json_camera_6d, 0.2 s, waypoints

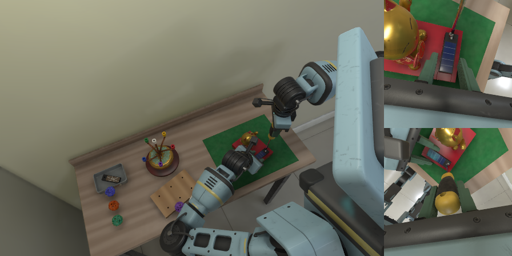R 305 5 899, 8 53 84, 10 -85 52, 33. L 269 120 1014, 58 1 81, 61 66 -44, 37. Base. Camera 1769, -7 -53 -84
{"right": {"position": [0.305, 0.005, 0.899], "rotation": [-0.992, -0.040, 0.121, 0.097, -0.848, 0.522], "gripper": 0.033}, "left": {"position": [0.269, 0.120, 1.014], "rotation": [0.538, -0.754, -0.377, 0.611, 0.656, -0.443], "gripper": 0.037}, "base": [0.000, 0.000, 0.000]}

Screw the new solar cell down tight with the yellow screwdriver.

{"right": {"position": [0.305, 0.007, 0.903], "rotation": [-0.992, -0.040, 0.120, 0.097, -0.848, 0.522], "gripper": 0.015}, "left": {"position": [0.270, 0.122, 1.017], "rotation": [0.537, -0.755, -0.376, 0.612, 0.656, -0.443], "gripper": 0.037}, "base": [0.000, 0.000, 0.000]}
